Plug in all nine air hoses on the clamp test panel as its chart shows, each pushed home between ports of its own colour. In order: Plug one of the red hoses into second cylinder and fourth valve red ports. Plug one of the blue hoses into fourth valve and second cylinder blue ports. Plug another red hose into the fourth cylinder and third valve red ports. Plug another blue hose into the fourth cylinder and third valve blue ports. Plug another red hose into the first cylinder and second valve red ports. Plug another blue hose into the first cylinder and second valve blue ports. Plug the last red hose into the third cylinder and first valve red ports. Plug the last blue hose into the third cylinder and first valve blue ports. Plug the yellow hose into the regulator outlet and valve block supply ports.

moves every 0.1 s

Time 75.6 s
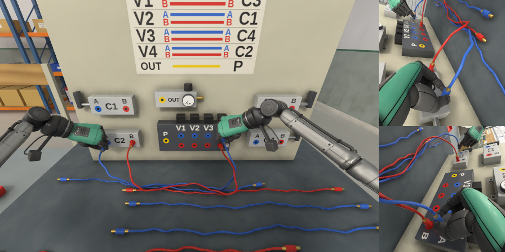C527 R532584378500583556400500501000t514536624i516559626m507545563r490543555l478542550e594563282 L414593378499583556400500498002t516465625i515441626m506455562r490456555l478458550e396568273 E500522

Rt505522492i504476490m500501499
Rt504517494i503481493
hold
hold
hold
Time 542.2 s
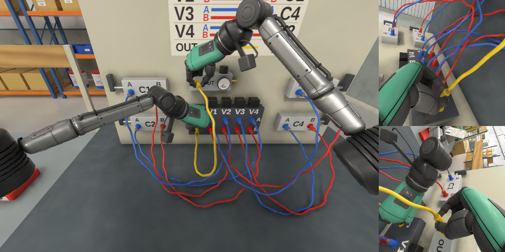C533 R506542372502584554400500503001t513537624i516559625m507546562r490543555l478542551e575546295 L507587372499584555400499499002t514465624i516443625m506454562r490456555l478458550e418548293 E500528

R500514527t507536481i507466481 L501513528e519505505
R500508519 L500509519t506464482
R500503510t508535482 L500504510
Rt508532484i507468483 Lt505471487i505528485
Rt507525489i505475489m500500499r499501500 Lt504479492i503521491m500500499r500500499
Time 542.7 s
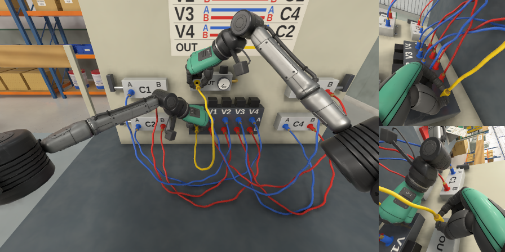C533 R506545379501584555400500502000t512537624i516559625m507546562r490543555l478542551e570545297 L507590379499583555400500498002t514465624i517443625m506454562r490456555l478458550e425550295 E500528

Rt506517494i503483494r499501499 Lt504483494i502516493
Rt506516494i503484494
Rt505517494 Lt506484495i499517493r499500500
Rm500500501r500500501
Lt505483494i503516494m500500501r500500501
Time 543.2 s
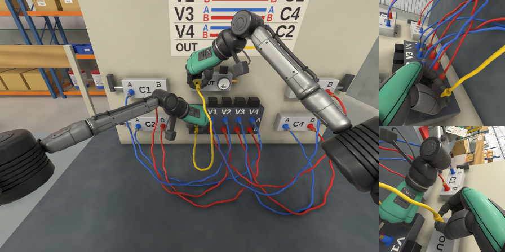C533 R506545379501584555400500502001t514536624i516560625m507546562r489544555l478542550e571545297 L507590379499583555400500498002t515466625i519443625m506454561r490457555l478458550e425550295 E500528

hold
hold
hold
R499499503502501501500 L499498503500496500500
R498498507503503501500 L499497506500494500500
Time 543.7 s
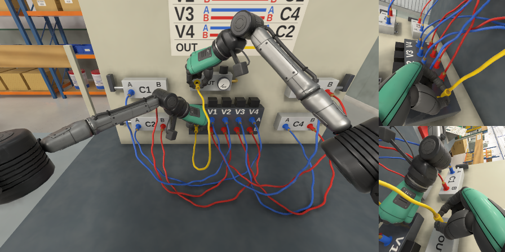C533 R506545380501583556400500503002t514536624i516560625m507546562r490543556l478542551e571545297 L507590380497583555400500495002t515466625i518443625m506454562r490457556l478458550e425549295 E500528

L500497505500496500500
hold
hold
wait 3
L501499499
R500500500 Lt505482494
